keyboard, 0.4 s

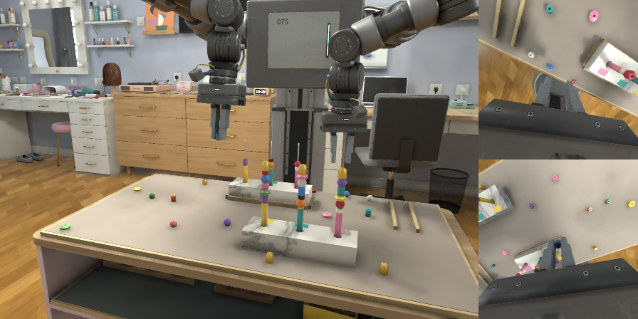R -49 160 856, -7 99 -12, -87 0 48, 12. L 268 233 911, 0 100 0, -100 0 8, 27. Base. Camera 355, 0 25 97, 100 0 0

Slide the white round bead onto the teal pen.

R> d98 r7 w33 e3 x2 L> d58 f48 s18
